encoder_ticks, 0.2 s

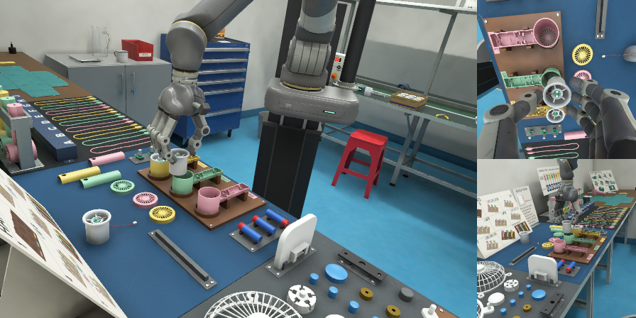R joints -2 35 -49 120 27 49 -41, 423 -292 134, 2 -2 -100, 72 -69 2, 51, tips 0 -37 176, 30 32 178, 0 37 179, -30 31 177. Torso joints 810. Base. Camera 1206 -52 502, -90 -10 -42, -16 98 12
2022,2443,1492,3408,2358,2602,1581,51,0,-37,176,30,32,178,0,37,179,-30,31,177,810,0,0,2048

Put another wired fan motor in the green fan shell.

2012,2417,1495,3450,2403,2532,1575,37,0,-30,174,30,31,177,0,29,177,-30,30,178,810,0,0,2048
